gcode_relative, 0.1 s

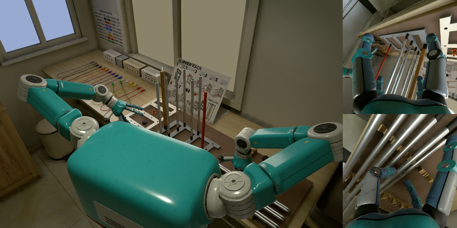R 365 -228 81, 0 0 -100, 96 -29 0, 28, tips 0 -21 123, 97 0 108, 0 21 123, -96 0 108. L 377 321 191, 23 -72 -66, 9 69 -72, 126, tips 0 73 123, 73 0 123, 0 -73 123, -73 0 123. Base. Camera -363 -321 946, 69 40 -61, 48 -88 -3

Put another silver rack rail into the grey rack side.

T1 G91 G1 X-0.1 Y-0.5 Z-8.5 A0.0 B0.0 C0.0 S27.4
